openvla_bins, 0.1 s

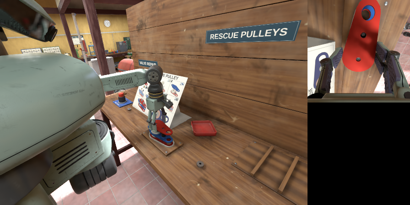R 23 105 671, 8 90 43, -69 36 -63, 70. Base. Camera 467, -8 -90 -42

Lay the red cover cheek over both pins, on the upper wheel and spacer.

128 130 130 128 128 128 131 128 128 128
